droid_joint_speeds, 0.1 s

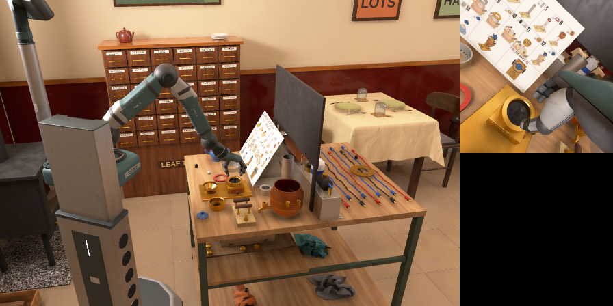R joints 51 45 113 -18 7, 430 -424 108, 9 0 -100, 55 -83 5, 49, tips 15 15 125, 21 79 126, 4 79 126. Torso joints 703. Base. Camera -1069 -942 974, 85 31 -43, 33 -94 -1

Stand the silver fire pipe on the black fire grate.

[0.33, -0.13, 0.19, -0.21, 0.39, 0.25, 0.000, 0.000, 0.000, 0.000, 0.000, 0.000, 0.000, 0.000, 0.000, 0.000, 0.000, 0.000, 0.00]
